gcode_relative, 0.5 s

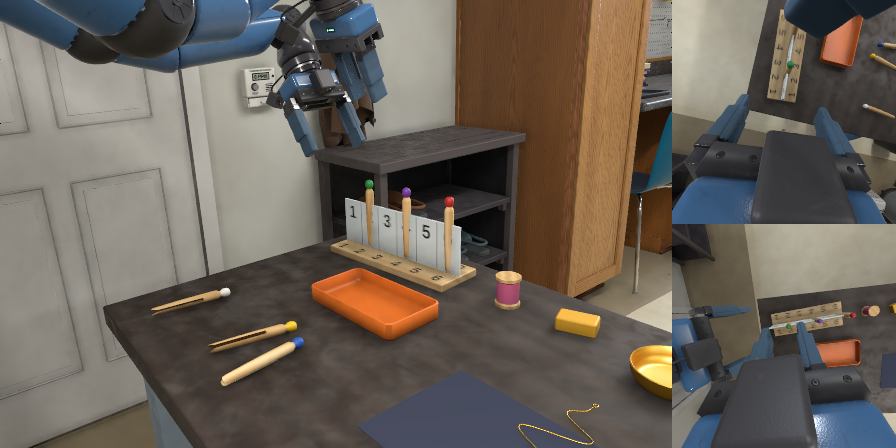R 724 58 265, 39 4 -92, 9 -100 0, 36. L 716 143 177, 5 -52 -85, -100 -10 0, 94. Base. Camera 201 -621 334, 53 79 -31, 82 -57 -5

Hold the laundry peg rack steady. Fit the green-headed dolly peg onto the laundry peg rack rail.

T1 G91 G1 X-1.0 Y-0.4 Z-53.5
T2 G91 G1 X-0.3 Y-0.6 Z-53.5
